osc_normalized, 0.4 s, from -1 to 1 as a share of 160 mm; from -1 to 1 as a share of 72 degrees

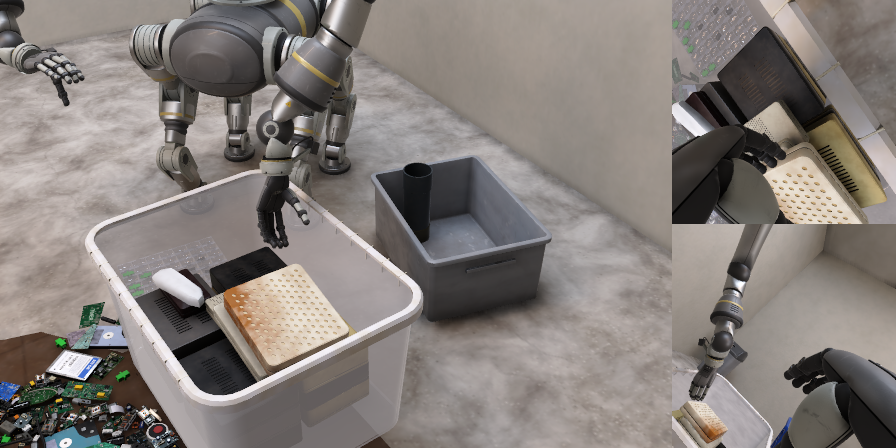R 518 -190 519, 28 67 -69, 23 65 72, 81, tips 12 -11 103, 18 89 104, 3 90 105, -11 90 102, -23 85 87. L 619 322 319, 56 62 -55, 9 62 78, 75, tips 12 4 104, 18 -83 105, 4 -83 105, -10 -83 102, -23 -83 88. Camera 1717 772 1151, -78 -26 -57, -29 96 -3

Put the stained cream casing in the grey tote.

[0.000, 0.000, 0.000, 0.000, 0.000, 0.000, -0.99, 0.000, 0.000, 0.000, 0.000, 0.000, 0.000, 0.000, 0.000, 0.000, 0.000, 0.000, 0.000, 0.000, 0.000, 0.000, -0.004, 0.037, -0.077, 0.159, 0.034, -0.342, -0.85, 0.000, 0.000, 0.000, 0.000, 0.000, 0.000, 0.000, 0.000, 0.000, 0.000, 0.000, 0.000, 0.000, 0.000, 0.000]
